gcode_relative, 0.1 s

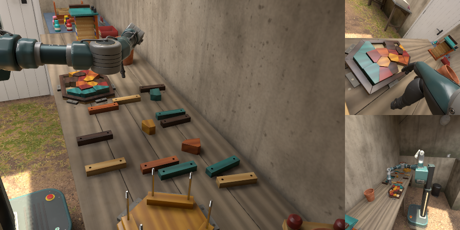R 517 56 92, 0 1 -100, -44 90 1, 88, tips 15 -5 125, 23 98 126, 6 98 125, -10 40 66, -21 39 60. Base. Camera 144 -1131 625, 43 73 -52, 88 -48 5

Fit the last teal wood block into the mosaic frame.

G91 G1 X19.9 Y-21.0 Z-1.0 A-0.2 B-0.1 C-4.3 S87.9
